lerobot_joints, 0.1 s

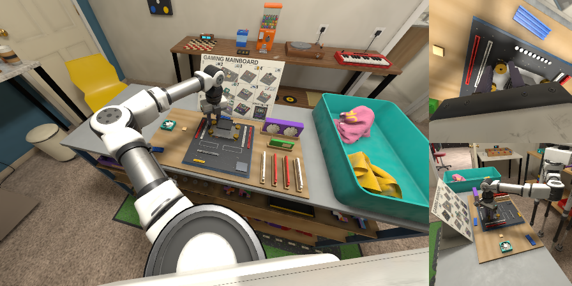R joints -41 97 90 95 83 90 110, 772 -65 890, 0 0 -100, 27 -96 0, 34. Torso joints 583. Base. Camera 246 -9 1369, 63 -7 -77, -11 -99 0
{"j1.pos": -40.8, "j2.pos": 97.4, "j3.pos": 89.5, "j4.pos": 94.9, "j5.pos": 82.5, "j6.pos": 89.8, "j7.pos": 110.4, "grip.pos": 31, "t1.pos": 583.1, "forward.pos": 0.0, "left.pos": 0.0, "turn_left.pos": 0.0}

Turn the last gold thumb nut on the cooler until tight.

{"j1.pos": -40.8, "j2.pos": 98.4, "j3.pos": 90.5, "j4.pos": 94.9, "j5.pos": 81.7, "j6.pos": 88.9, "j7.pos": 85.8, "grip.pos": 26, "t1.pos": 583.2, "forward.pos": 0.0, "left.pos": 0.0, "turn_left.pos": 0.0}
